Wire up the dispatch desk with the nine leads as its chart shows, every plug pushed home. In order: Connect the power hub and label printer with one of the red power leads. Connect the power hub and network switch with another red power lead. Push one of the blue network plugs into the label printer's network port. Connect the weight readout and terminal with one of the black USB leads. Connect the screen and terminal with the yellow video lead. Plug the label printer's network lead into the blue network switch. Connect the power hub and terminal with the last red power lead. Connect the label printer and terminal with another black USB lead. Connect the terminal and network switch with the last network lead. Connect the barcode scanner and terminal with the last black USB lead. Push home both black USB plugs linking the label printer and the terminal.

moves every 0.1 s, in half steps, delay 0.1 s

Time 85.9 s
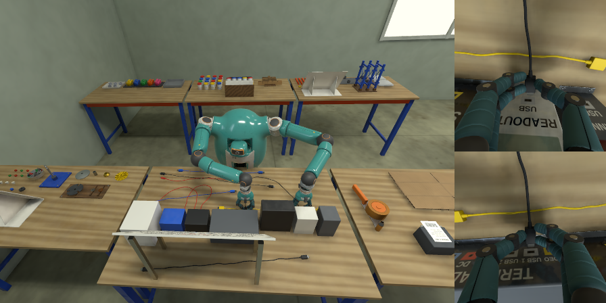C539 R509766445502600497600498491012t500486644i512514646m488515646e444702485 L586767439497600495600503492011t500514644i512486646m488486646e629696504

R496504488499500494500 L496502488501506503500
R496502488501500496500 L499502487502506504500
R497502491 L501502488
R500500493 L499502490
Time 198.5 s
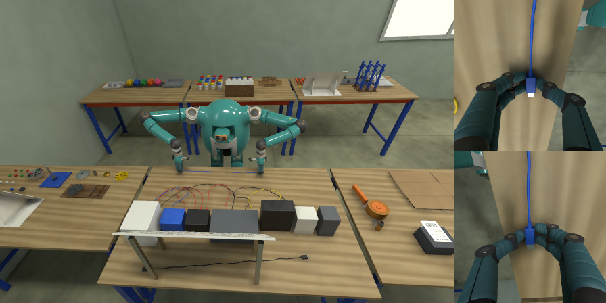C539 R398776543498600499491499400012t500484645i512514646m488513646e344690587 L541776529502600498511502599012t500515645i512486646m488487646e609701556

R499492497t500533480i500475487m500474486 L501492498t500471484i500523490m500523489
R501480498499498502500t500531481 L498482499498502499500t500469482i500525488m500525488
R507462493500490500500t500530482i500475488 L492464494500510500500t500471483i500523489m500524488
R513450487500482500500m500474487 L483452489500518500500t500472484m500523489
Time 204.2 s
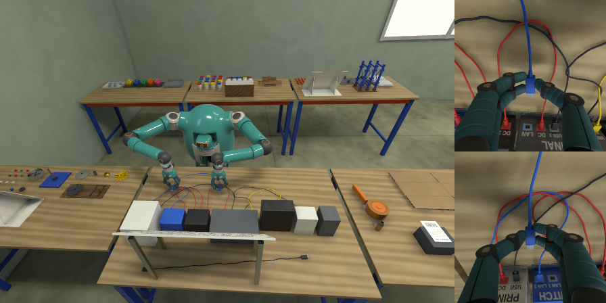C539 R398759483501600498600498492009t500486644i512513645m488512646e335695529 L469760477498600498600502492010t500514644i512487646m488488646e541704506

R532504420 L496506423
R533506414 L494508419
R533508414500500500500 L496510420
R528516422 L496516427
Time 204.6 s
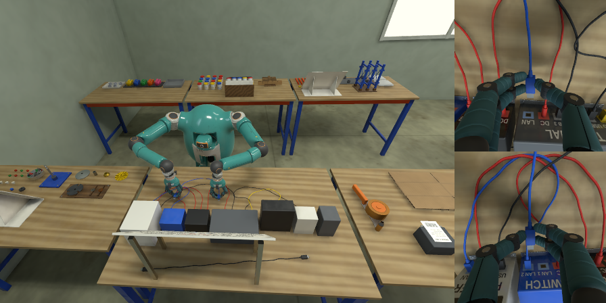C539 R404761467501600498600499492009t500486644i512513645m488513646e348698519 L468762462498600499600502492010t500514644i512487646m488488646e533705503

R523524433 L498522438
R514526450498500499500 L498522453
R509522465 L498518467
R503514481 L498512482
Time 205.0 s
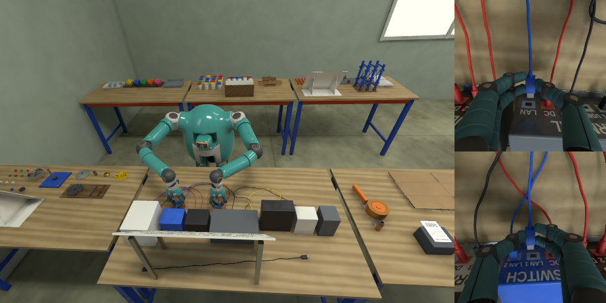C539 R408766455502600498600498492009t500486644i512513645m488512646e359702514 L467766451498600499600502492010t500514644i512487646m488488646e526707501

R502508489 L498508492
L499504497
hold
hold
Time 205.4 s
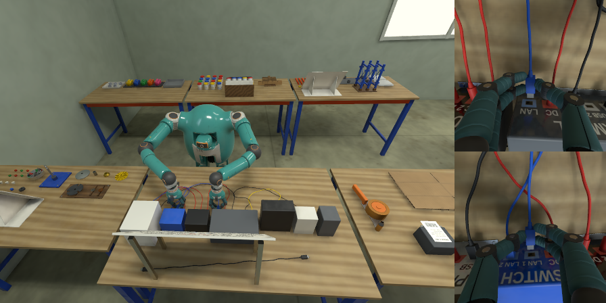C539 R408767454502600498600498492009t500486644i512513645m488512646e360703514 L467767450498600498600502492010t500514644i512487646m488488646e525707501

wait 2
R499502494499498497500 L501502496499504502500
R499502490499496497500 L499504490499508502500
R499504487499496497500 L500504486499508502500
R499502487499496497500 L500502486498506503500
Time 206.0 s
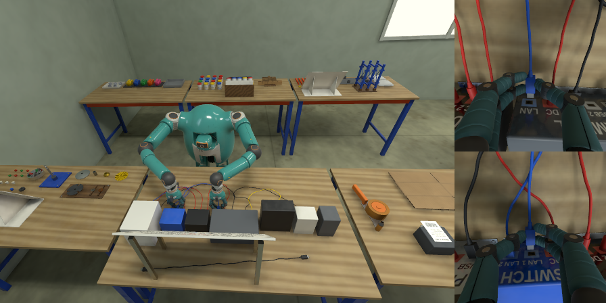C539 R408767452503600497600496494009t500486644i512513645m488513646e360703514 L467768448497600498599503488010t500514644i512487646m488488646e524708501

R498502489499496497500 L501500488499504502500t500475487i500523488
R501500491 L498500492
R502500494 L497500493
R499500494e507492497 L499500494
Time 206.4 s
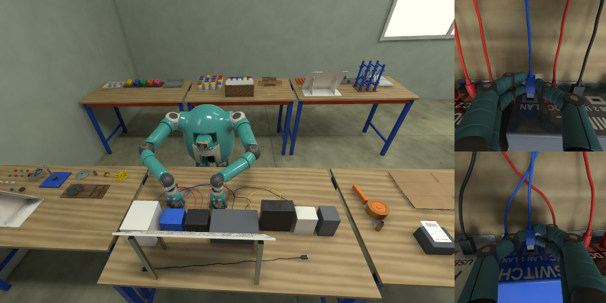C539 R408767450505600497600495496009t500486644i512513645m488513646e362704513 L467768446496600497599503486010t500514644i512487646m488488646e523708500

R499500494 L501500496
R499498494 L501500496
R501500496 L499502494
R499500494 L500500493
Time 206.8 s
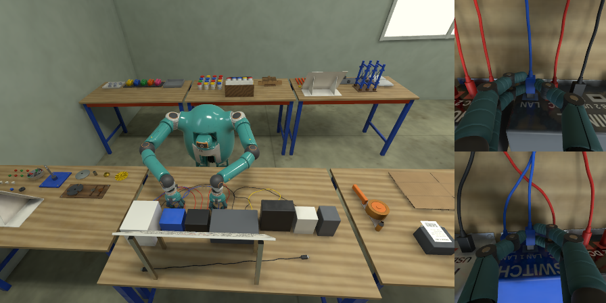C539 R407767449505600497600495496009t500486644i512513645m488513646e363703513 L467768445496600497599503486010t500514644i512487646m488488646e522708500

Rt500529484i500473486
R501500496
R501500496
hold
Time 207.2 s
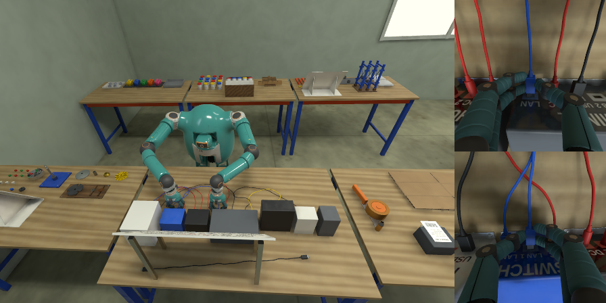C539 R407767449505600497600495496009t500486644i512513645m488512646e363703513 L467768445496600497599503486010t500514644i512487646m488488646e521708500

hold
R500500493 L500500493
R499500490 L501500488
R499500487t500528484i500474486m500475487 L500500486
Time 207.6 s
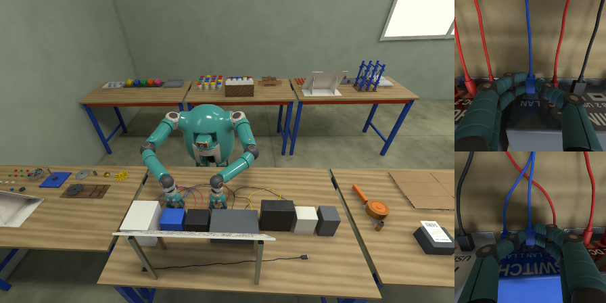C539 R407767448505600497600495496009t500486644i512513645m488512646e364703513 L467768444496600498599503486010t500514644i512487646m488488646e521708500

R498500484 L499502487501498503500
R500500486 L500500486
R498500484500502500500 L499502483
R498500482 L499502480
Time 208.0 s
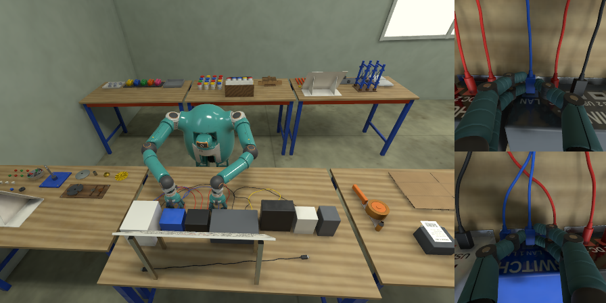C539 R407767448505600498600495495009t500486644i512513645m488512646e366703512 L467768444495600498599505486010t500514644i512487646m488488646e519708500

R499502480 L499500480
R499502480 L499502483
R498500484 L499502483
hold
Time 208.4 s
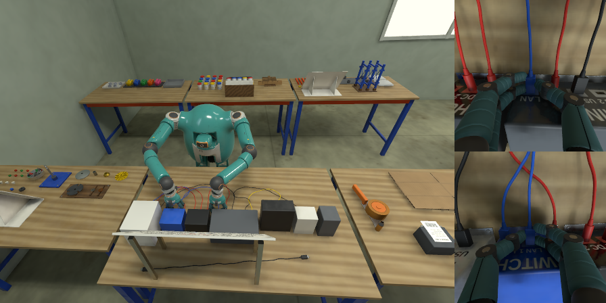C539 R407767446505600498600495495009t500486644i512513645m488512646e367703512 L467768443495600499599505486010t500514644i512487645m488488646e518708500

hold
R498500492 L499502490
R499500497 L501502496t500473485i500521491
R500500500 L501502498
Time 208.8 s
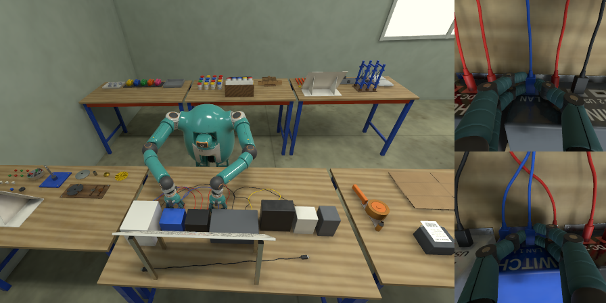C539 R407767447504600498600495495009t500486644i512513645m488512646e366703512 L467768443495600498599505486010t500514644i512487646m488488646e519708500

R499500502 L500502500
hold
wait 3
Lt500474486
hold
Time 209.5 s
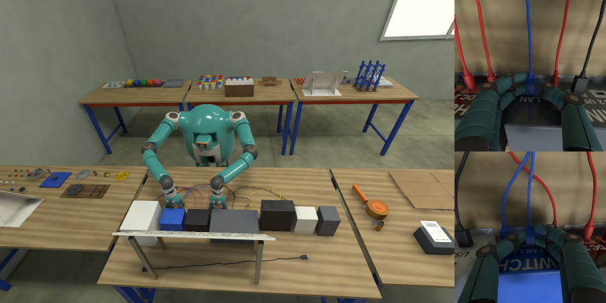C539 R407767447505600498600495495009t500486644i512513645m488512646e365703512 L467768443495600498599505487010t500514644i512487646m488488646e520708500

hold
R500500500t500515494i500486494m500487495 L500500500502500501500t500486494i500511496m500511496
R500500500501502503500t500501500i500499500m500499500 L501500498t500499500i500501500m500501500
Rt500499500i500501500m500501500 Lt500501500i500499500m500499500
Rt500498500i500502500m500502500 Lt500502500i500498500m500498500
Rt500498499i500502499m500502499 Lt500502499i500498499m500498499
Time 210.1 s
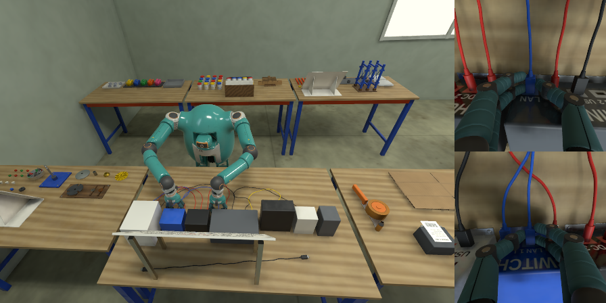C539 R407767447503600498600497494015t500483645i512515646m488515646e366703512 L467768443494600498599505487015t500516645i512484646m488485647e519708500

L500500500
R501496503i500501500 L502488504t500501500i500499500m500498500
R500488507t500501500 L505474511500498500500e517480499
R499476512t500501500 L512462522500488500500i500499500m500498500
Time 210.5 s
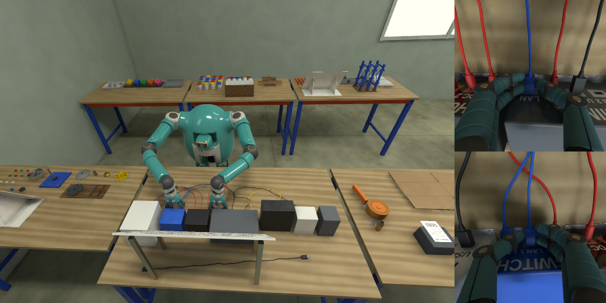C539 R407766448503600498600497494016t500483644i512517646m488516646e365702512 L467764444495600498599505488018t500518645i512483646m488483646e521706500

R497470515t500499501i500501501m500502501 L522458536500478500500t500501500i500499500m500498500
R497468519500502500500t500498501i500502501m500503501 L535464545500470500500
R495474526502506501500t500497501 L546474547500466500500t500502501
R493482532502506501500 L547482538500466500500i500499501
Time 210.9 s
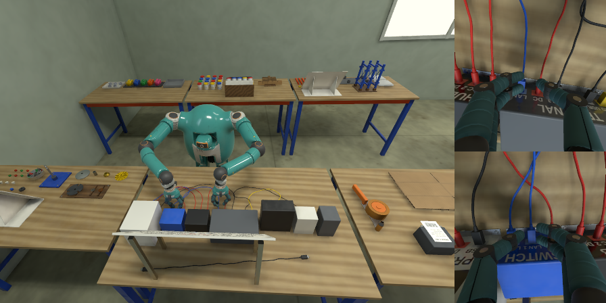C539 R406760452503600498600497492019t500481645i512518646m488518646e360699514 L474758452495600496600505508020t500519645i512482646m488482646e534703503

R491486535500506500500 L546484528500464500500
R489490538500506500500e463486516 L551484524502464501500
R488490536500506500500 L555482525503464499500
R488492528500508500500 L559482527501462498500
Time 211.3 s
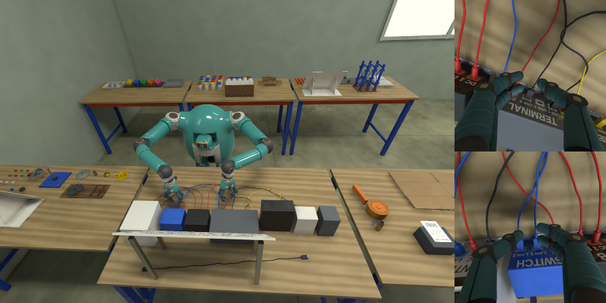C539 R404757459503600497599497488021t500480645i512518647m488519646e352696517 L486754458497600495594505534022t500520646i512481647m488482646e546701508

R490494522500512500500 L559482527500462500500
R489494519502514501500 L560482525500464500500
R487494523502514501500 L560482525501464498500
R487494527500514500500 L559482527501464498500
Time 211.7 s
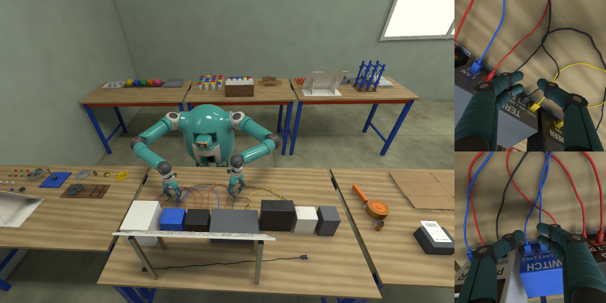C539 R402756465502600497597497477021t500480645i512518647m488519646e348695520 L500749464499600494578505562022t500520646i512481647m488482646e557698515

R484494528500514500500 L557482526500464500500e542476538
R484494528499512502500 L559482527500464500500
R484494528499512502500 L560482525503464499500
R484494528502514501500 L560484525503462499500
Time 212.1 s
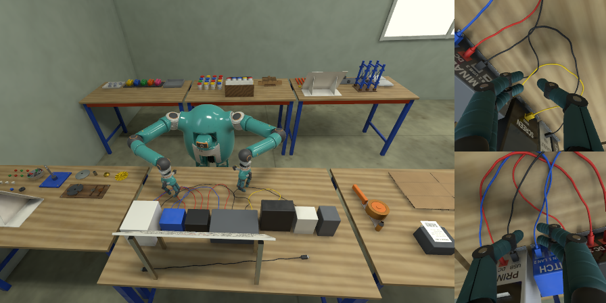C539 R398755471501600496595498469021t500480645i512518647m488519646e342694524 L512746469501600494561504579022t500520646i512481647m488482646e566693524

R484492528502514501500 L557482526500462500500
R484492528500514500500 L557480526500464500500
R484494528500514500500 L559482527501464498500
R484494528500514500500 L560482525501464498500
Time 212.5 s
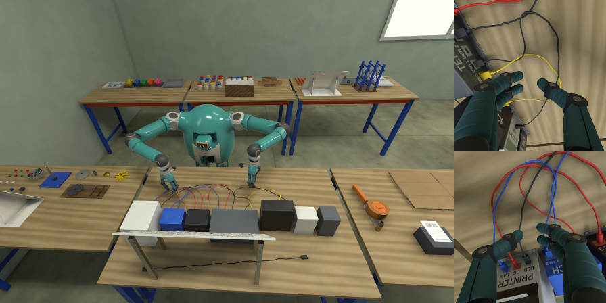C539 R395753477500600496591498459021t500480645i512518647m488519646e337693528 L525742475502600495537504593022t500520646i512481647m488482646e574689533

R484494528502514501500 L560482525501464498500
R484494528501514503500 L560482525501464498500
R484494528499514502500 L559482527500464500500
R483492529500514500500 L559480527500462500500
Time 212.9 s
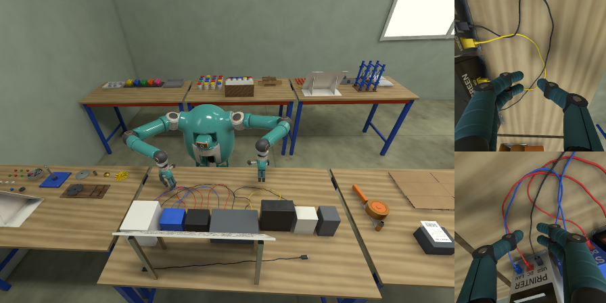C539 R391751484499600496585498448021t500480645i512518647m488519646e333691532 L539737481504600496507504600022t500520646i512481647m488482646e579684544

R483492529500514500500 L559480527501462498500
R484494528502514501500 L558482524503464499500
R484494528502512501500 L558482524502464501500
R484492528500512500500e483484522 L560482525500464500500
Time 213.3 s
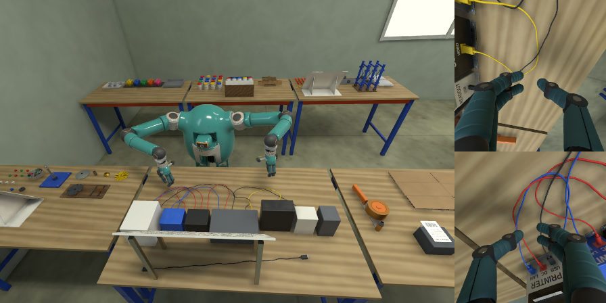C539 R388750489498600496580499441021t500480645i512518647m488519646e329690537 L551734486505600498482503598022t500520646i512481647m488482646e582680554

R486492529499514502500 L562482527501464498500
R486494529501514503500 L559482527501462498500
R484494528502514501500 L559482527500462500500
R482494527500514500500 L560482525500464500500
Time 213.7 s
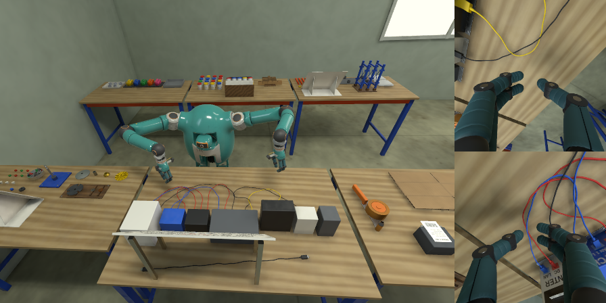C539 R384748496497600496573500431021t500480645i512518647m488519646e325687541 L566729492506600500452503588022t500520646i512481647m488482646e583675563

R484494528500514500500 L558480524500464500500
R485494526502512501500 L555482525503466499500
R486494524502512501500 L549486523503470499500
R488494521500510500500 L544488520500474500500
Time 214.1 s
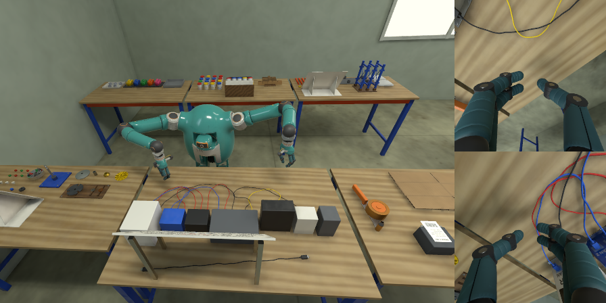C539 R381747502496600497566500425021t500480645i512518647m488519646e322685546 L577726497505600503432502574022t500520646i512481647m488482646e583672570

R492496516500508500500 L536488514500478500500
R496498509 L521492509501486498500
hold
R498500499
